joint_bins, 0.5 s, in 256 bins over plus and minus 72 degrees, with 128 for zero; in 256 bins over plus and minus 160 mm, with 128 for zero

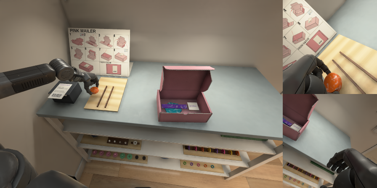R joints 76 94 -66 135 73 -60 37, 368 -327 1052, 8 2 -100, 98 18 8, 44, tips 15 17 124, 21 77 126, 4 76 125, -12 77 122, -27 79 109. L joints 79 86 -91 100 73 -42 22, 454 483 924, 0 0 -100, -100 -2 0, 27, tips 15 -17 124, 14 -76 125, 7 -43 64, -10 -41 57, -21 -40 52. Torso joints 317. Base. Head 23 44. Camera 77 32 1411, 65 28 -71, 39 -92 -1

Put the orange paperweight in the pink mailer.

128 128 128 128 128 128 128 119 128 128 128 128 128 128 128 128 128 128 128 128 128 128 128 134 128 137 143 137 114 116 33 128 128 128 129 128 128 128 127 127 127 127 128 128 128 128 128 128 128 128 128 128
